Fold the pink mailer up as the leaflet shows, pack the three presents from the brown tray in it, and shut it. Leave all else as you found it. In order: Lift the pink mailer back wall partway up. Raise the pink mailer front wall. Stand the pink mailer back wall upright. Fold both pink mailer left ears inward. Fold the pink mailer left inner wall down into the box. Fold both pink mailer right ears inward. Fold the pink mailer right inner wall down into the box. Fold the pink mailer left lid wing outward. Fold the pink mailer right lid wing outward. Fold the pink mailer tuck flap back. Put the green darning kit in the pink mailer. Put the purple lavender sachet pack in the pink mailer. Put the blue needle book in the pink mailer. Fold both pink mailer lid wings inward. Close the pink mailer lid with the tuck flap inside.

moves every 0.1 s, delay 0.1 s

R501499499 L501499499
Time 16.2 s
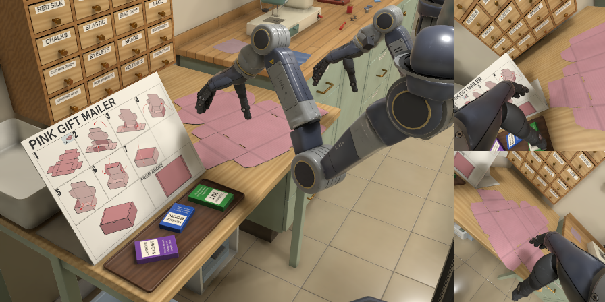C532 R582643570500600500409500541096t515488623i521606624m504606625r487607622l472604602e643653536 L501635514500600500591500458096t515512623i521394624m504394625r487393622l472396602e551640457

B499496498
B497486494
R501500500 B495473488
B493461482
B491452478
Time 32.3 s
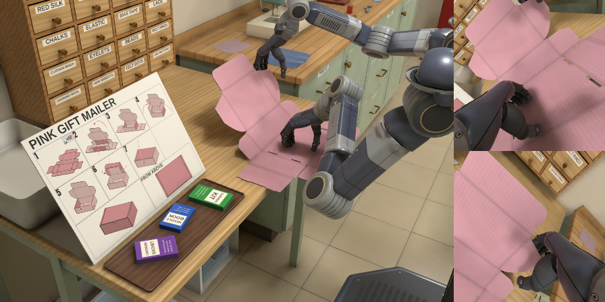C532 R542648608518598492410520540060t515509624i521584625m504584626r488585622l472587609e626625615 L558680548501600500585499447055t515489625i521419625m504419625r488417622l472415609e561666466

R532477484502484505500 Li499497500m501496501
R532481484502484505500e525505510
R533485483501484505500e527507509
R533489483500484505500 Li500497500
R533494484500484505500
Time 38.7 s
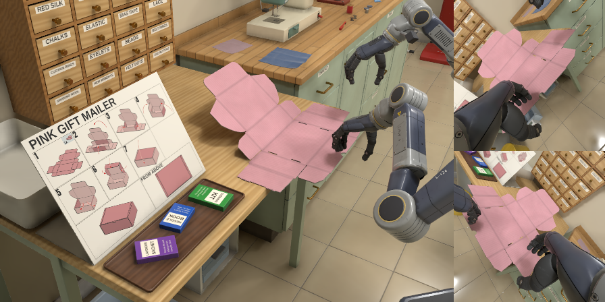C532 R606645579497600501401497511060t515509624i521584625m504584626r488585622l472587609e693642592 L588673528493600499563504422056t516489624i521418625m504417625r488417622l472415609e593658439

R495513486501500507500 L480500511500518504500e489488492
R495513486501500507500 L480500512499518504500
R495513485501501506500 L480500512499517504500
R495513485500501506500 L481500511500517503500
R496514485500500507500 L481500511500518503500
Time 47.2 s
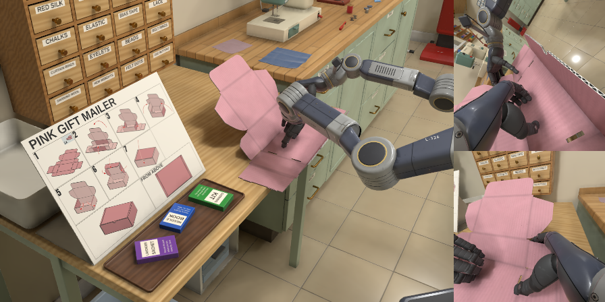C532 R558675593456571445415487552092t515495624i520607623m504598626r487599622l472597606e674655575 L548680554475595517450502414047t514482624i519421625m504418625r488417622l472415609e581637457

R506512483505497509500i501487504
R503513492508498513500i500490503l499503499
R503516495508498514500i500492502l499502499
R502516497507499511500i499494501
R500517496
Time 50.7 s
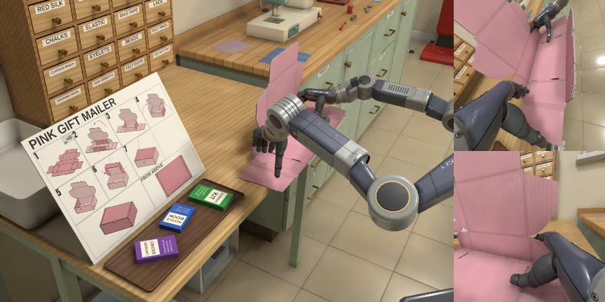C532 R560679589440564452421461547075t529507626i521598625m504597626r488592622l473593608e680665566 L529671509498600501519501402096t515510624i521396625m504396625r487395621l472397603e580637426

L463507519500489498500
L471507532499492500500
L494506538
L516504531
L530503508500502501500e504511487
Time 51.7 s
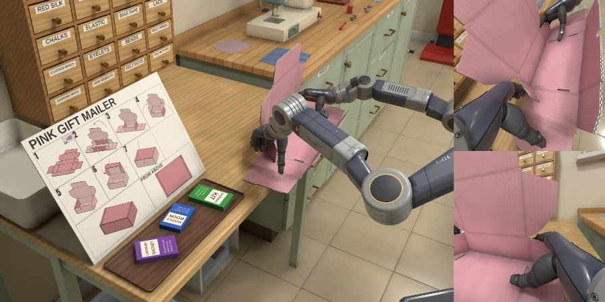C532 R560679588440564452421462547076t529506625i521597625m504597626r488592622l473593608e679665566 L537675522500600500528500404096t515510624i519397625m504396625r487395621l472397603e580640432

L516501517i503497499
L502500500500499500500i501499500
L490499478502492500500i500499500
L485499464504486501500e511511468
L491500466506485501500e515514467
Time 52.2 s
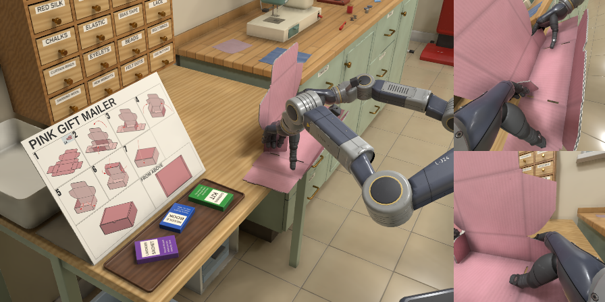C532 R560679589440564452421462547076t529506625i521598625m504597626r488592622l473593608e679665566 L540675522499600503534503406096t515510624i521396625m504396625r487395621l472397603e583643426

R501514496 L501500476508486501500e518518473
L508500485508486501500
L512500490509486501500
L515500492509487501500
L515500495509487501500
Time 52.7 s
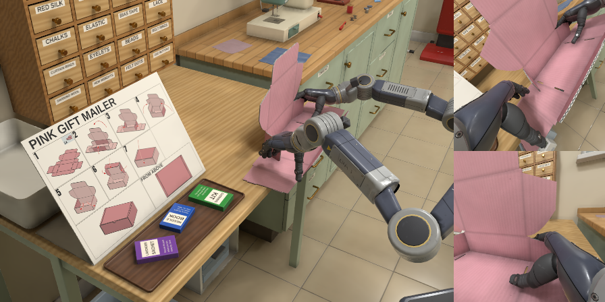C532 R560679589440564452421462547076t530506625i521598625m504597626r488592622l473593608e679665566 L542675511494598518558518421096t515510624i521397625m504396625r487395621l472397603e595655415

L512500499509486501500
L510500502508486501500
L508500506508486501500
R500515496 L506500508508486501500
L506500508508486502500
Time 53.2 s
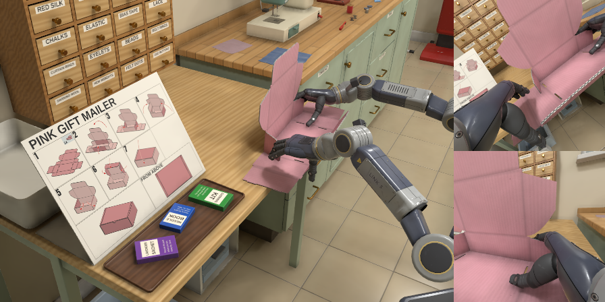C532 R560679589440564452421462547076t530506625i521598625m504597626r488592622l473593608e679665566 L548674513485594532576531443096t515510624i521397625m504396625r487395621l472397603e609667418

L502500510507487502500e514512513
L489501514504492501500
L478501519502496499500
L476501523501498497500
L482502525501500495500
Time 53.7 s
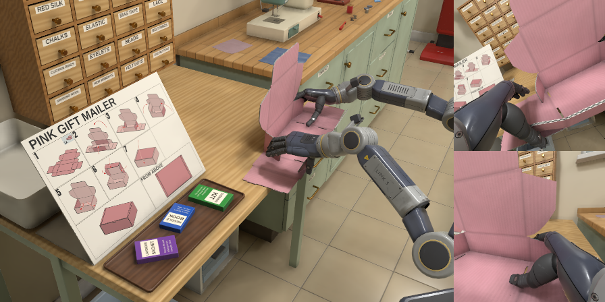C532 R560679589440564452421462547076t530506625i521598625m504597626r488592622l473593608e679665566 L542674520479591537584536460096t515511623i521397625m504396625r487395621l472397603e605667426

L496503526500501491500
L507504527496502489500t501499500
L509504525490503491500
L508503522486503493500e473474526
L510503522485503494500t503500500e476473529
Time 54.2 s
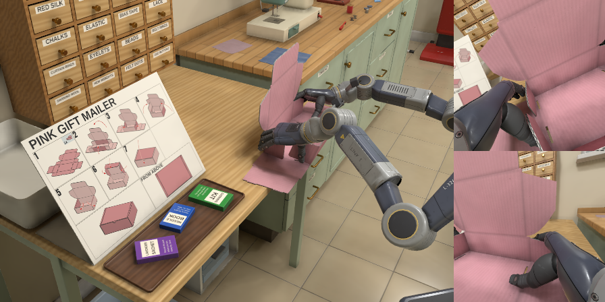C532 R560679589440564452421462547077t530506625i521598625m504597626r488592622l473593608e679665566 L542676533495596528587518455096t513510623i518396625m504396625r487395621l472397603e591656438

L515503525484503496500t504501500i503500500e482474535
R500515494 L521503531483504498500i508501501e487475541
L518500528485502500500t506503500e492477539
L510499514492501501500t504502499
R501515494 Li500498499
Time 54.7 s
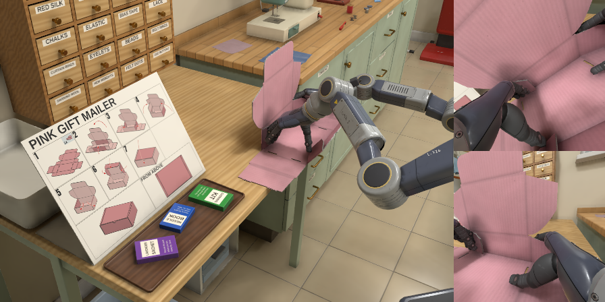C532 R560679589440564452421462548077t530506625i521598625m504597626r488592622l473593608e679665566 L550676545500600501587501450096t516510624i522398625m504397626r487395621l472397603e585644456

hold
Lt500500499i499498499m500498499
L499501500t500498500
Lt500496501
Lt500497501m500498500
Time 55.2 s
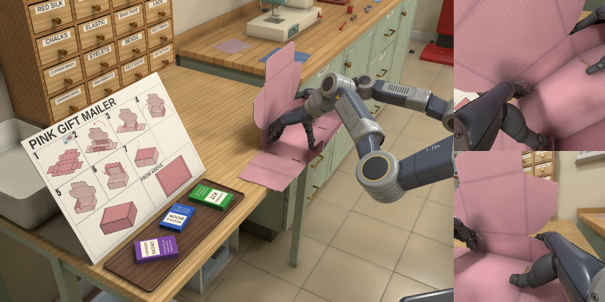C532 R560679589440564452421462548076t530506625i521598625m504597626r488592622l473593608e680665566 L550676545499600500586501450095t518509623i521400626m504397625r487395621l472397603e585644456

Lt501498501
R500515494 Lt499499500m500497500
hold
Lt498500500
L497500495
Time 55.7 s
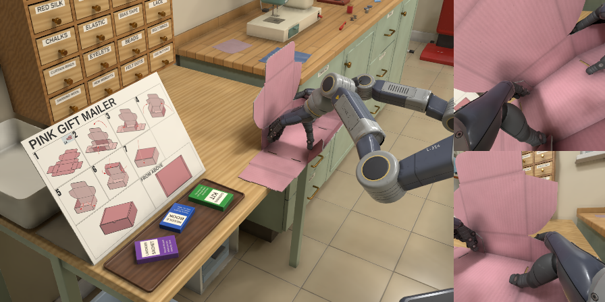C532 R560679589440564452421461548076t530506625i521598625m504597626r488592622l473593608e679665566 L550676545499600500586501450092t517505624i521400626m504396625r487395621l472397603e585645456

L486497478500500501500
L476495461501500502500t499501500
L472494454502500502500
L476495453504500501500t499503500m500501500e503509459
L489497452509499498500t499504500e513517453
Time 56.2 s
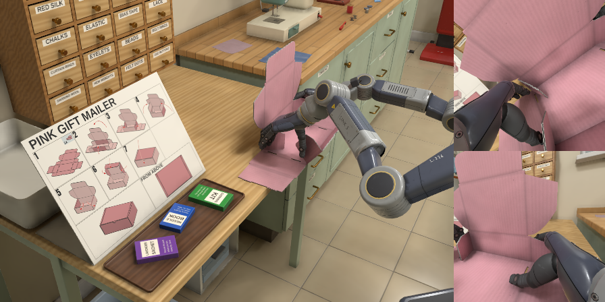C532 R560679589440564452421462548076t530506625i521598625m504597626r488592622l473593608e679665566 L539674528496600503586504450094t516506624i521400626m504394625r487395621l472397603e585649439

L503499452514499496500m500502500e526527452
L512500455516499495500
L515501457517499494500
L516502459517499493500
L516503459517499493500
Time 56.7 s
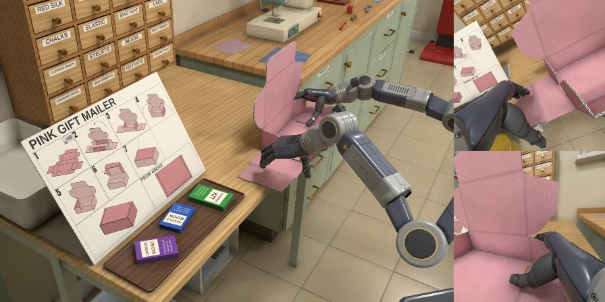C532 R560679589440564452421462548076t530506625i521598625m504597626r488592622l473593608e679665566 L543674504504595531588511454096t515510624i521400626m504396625r487395621l472397603e607666417

L516503460517499493500
L515505462517500493500
L512513469517500492500e544516504
L510523479516500491500
L507531488516500491500
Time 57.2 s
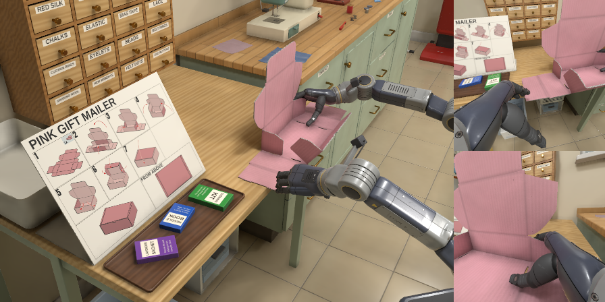C532 R560679589440564452421461548076t530506625i521598625m504597626r488592622l473593608e679665566 L552677485514578560591514460096t515510624i521400626m504396625r487395621l472397603e634677418

L504534495515500491500
L499531506511501492500
L494523515507500495500
L491513523504500497500
L490506526
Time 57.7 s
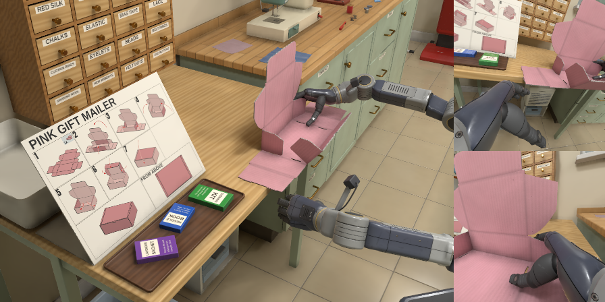C532 R560679589440564452421462548076t530506625i521598625m504597626r488592622l473593608e679665566 L552691488523561576592511463096t515510624i521400626m504396625r487395621l472397603e636678422

L494502517
hold
L500500500
hold
hold
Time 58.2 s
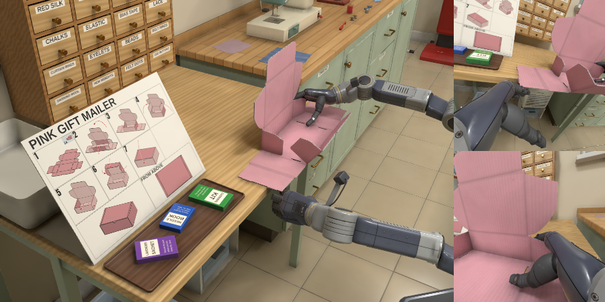C532 R560679589440564452421462548076t530506625i521598625m504597626r488592622l473593608e679665566 L550692494524560576592511462096t515510624i521400626m504396625r487395621l472397603e634678421

hold
L499501500
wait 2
L499498500499500501500
L498485502494500504500
L498471506489500507500e486494489
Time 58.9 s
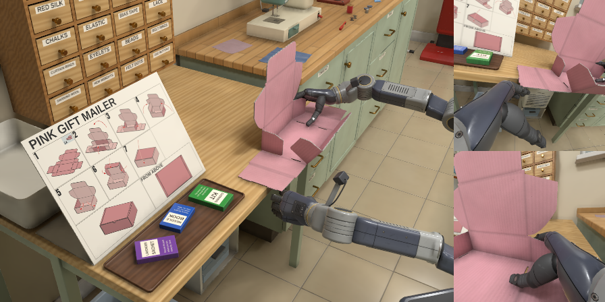C532 R560679589440564452421462548076t530506625i521598625m504597626r488592622l473593608e679665566 L549691494523562575592511462096t515510624i521401626m504396625r487395621l472397603e633677421

L500464508487500508500i500494498e480492487
L503462510487499508500i500493498e477491489
L507465513486497508500i501492497
L510470516487495509500
L511476518488493510500i501495498
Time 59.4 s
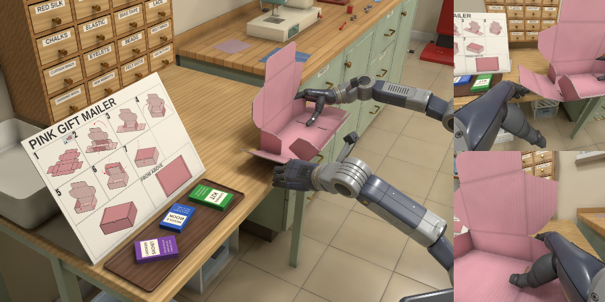C532 R560679589440564452421461548076t530506625i521598625m504597626r488592622l473593608e679665566 L551673499510582557591516462096t515510624i521396625m504396625r487395621l472397603e621673416

L512480519489492510500
L512486519491491511500
L510491518493490512500
L510493518494489512500i501497499
L511495518493488511500
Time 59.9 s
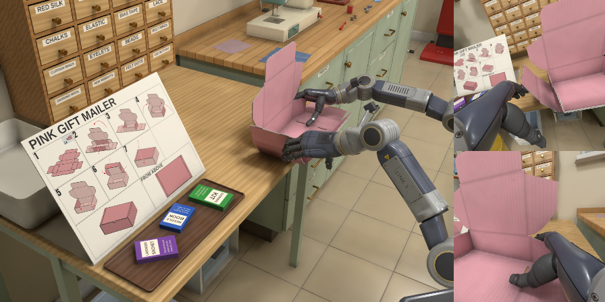C532 R560679589440564452421461548076t530506625i521598625m504597626r488592622l473593608e679665566 L556664509483590541592529475096t515510624i521395624m504396625r487395621l472397603e616673424

L510497519494488511500i501498499e487497520
L509498519495488511500e486495521
L509500518495487510500
L508500519495488510500i500499499
L500500520496492508500
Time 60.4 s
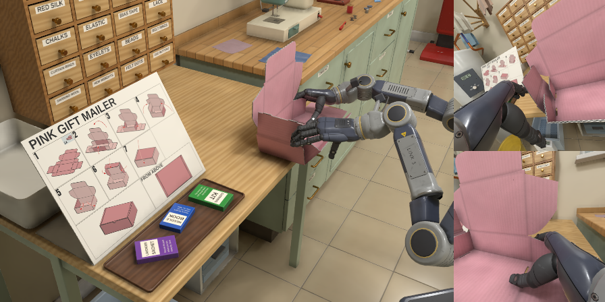C532 R560679589440564452421461548076t530506625i521598625m504597626r488592622l473593608e679665566 L560663518457587525589546493096t515510624i521396625m504396625r487395621l472397603e608670437

L490500521498497505500
L484499520499501503500
L483499518498503502500i501495498
L489500511t501500500
L496500503500501500500
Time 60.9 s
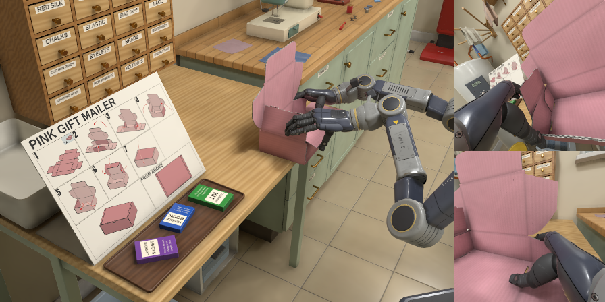C532 R560679589440564452421461548076t530506625i521598625m504597626r488592622l473593608e679665566 L554662529449584520585553493096t514511623i521398625m504396625r487395621l472397603e602666445

L499500500
Li501494497
L500500500500501500500t501496501i500500498m500505500r500505500l500503502
L501499503498506500500i500510500m500513500r500513500l500509504e495497496
L501497507495512499500
